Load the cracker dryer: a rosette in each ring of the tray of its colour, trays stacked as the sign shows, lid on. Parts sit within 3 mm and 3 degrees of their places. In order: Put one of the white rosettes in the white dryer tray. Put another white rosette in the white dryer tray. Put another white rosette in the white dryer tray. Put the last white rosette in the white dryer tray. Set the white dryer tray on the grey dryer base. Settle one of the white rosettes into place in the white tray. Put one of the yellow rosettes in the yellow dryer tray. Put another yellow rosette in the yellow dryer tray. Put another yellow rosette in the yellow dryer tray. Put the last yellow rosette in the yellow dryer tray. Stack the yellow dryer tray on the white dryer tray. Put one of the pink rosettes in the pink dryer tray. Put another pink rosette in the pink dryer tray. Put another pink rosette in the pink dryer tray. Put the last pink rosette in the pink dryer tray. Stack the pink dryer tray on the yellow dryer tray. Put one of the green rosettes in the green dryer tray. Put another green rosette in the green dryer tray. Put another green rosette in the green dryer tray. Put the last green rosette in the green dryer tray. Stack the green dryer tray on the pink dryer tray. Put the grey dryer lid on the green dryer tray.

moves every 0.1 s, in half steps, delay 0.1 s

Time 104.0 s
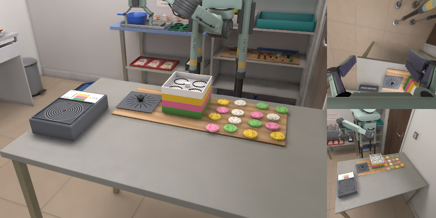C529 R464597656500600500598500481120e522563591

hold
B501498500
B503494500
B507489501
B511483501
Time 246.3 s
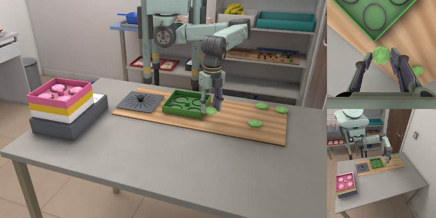C529 R540642512501600499590500544049e584589592

R419488559
R419492559501502502500
R419496559
R419500559501502502500
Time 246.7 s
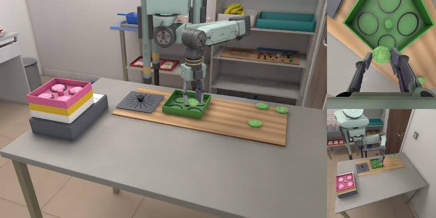C529 R525640524501600499590500543049e584587593

R425506554
R439512545501502502500
R461516528
R481518514
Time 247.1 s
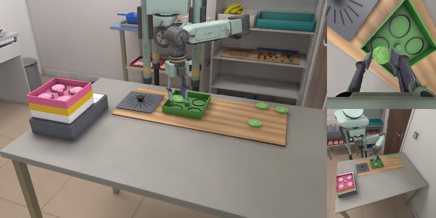C529 R511642534500600499591500542049e582585590

R495516504
R500510500
hold
hold
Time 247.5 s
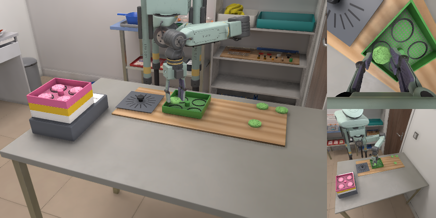C529 R510644535500600500591500542049e582587589

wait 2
R502514499
R502530499
R500538500
R500536500
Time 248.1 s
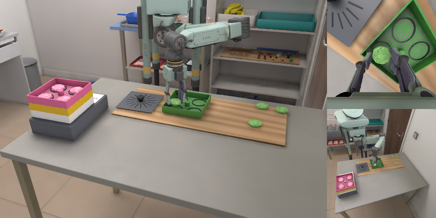C529 R510649535500600500591500542049e582589589

R500524500
R500512500500500500507
hold
hold
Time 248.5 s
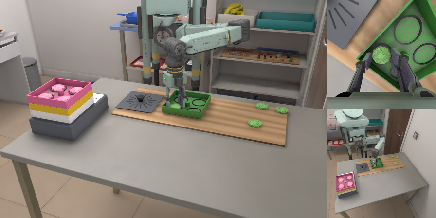C529 R510653535500600500591500542050e583591589

hold
R502498499
R502488499
R502472499
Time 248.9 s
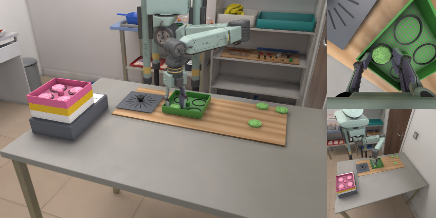C529 R510653535500600500591500542056e583590589

R504452499
R515436495500500500504
R544442483500494500500
R570460471500486500500
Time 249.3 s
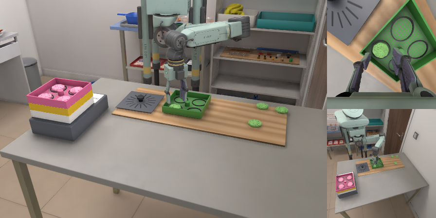C529 R512642534500600500591500542059e583585592

R589482465502478499500
R595498463502474499500
R596508462500474500500
R595512463500474500500
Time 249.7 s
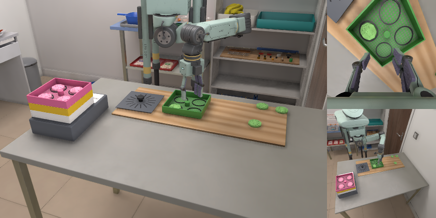C529 R531638526500600501583500556060e586586599

R596516462499474498500
R596514462499474498500
R595514463499474498500
R593514464499474498500
